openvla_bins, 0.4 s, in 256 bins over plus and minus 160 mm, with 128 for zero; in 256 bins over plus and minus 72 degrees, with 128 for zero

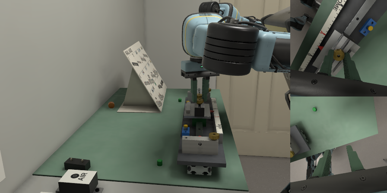R 292 -188 1315, 3 96 28, 29 -28 91, 36. L 175 4 907, 3 96 29, -98 9 -17, 23. Base. Camera 1268, -3 -96 -28

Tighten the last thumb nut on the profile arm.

128 128 128 128 128 128 84 128 128 128 127 110 123 84 128 128 128
